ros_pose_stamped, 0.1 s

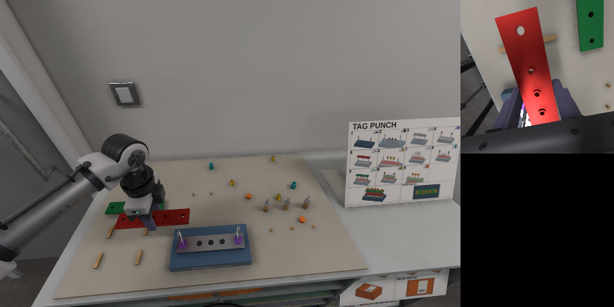R 564 174 1002, -1 0 -100, 100 0 -1, 44. Base. Head -5 39. Camera 256 -7 1460, 78 -7 -63, -8 -100 0
pose: {position: {x: 0.5636, y: 0.1738, z: 1.0021}, orientation: {x: -0.708, y: -0.707, z: 0.002, w: 0.003}}
gripper: {position: 0.0438}
base: {forward: 0.0000, left: 0.0000, turn_left: 0.000}
head: {pan: -0.084, tilt: 0.679}

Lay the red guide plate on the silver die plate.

pose: {position: {x: 0.5506, y: 0.1269, z: 1.0183}, orientation: {x: -0.708, y: -0.706, z: 0.005, w: 0.003}}
gripper: {position: 0.0338}
